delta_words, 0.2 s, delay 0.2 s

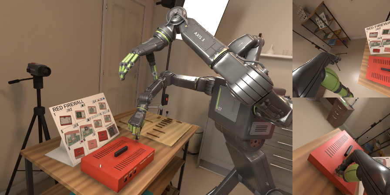R 0 461 905, -1 100 0, -35 0 -94, 0, tips 13 41 125, 23 46 124, 6 50 124, -10 41 61, -21 40 55. L -14 90 616, 0 100 0, 97 0 23, 96, tips 15 12 123, 21 -106 124, 4 -106 125, -13 -107 122, -28 -104 102. Base. Camera 568, 3 25 97, 99 -11 0

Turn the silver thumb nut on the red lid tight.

R right 3 down 6 cw 30t502510497i500501499m500498499r500500499l500500500 L left 1 B500500500
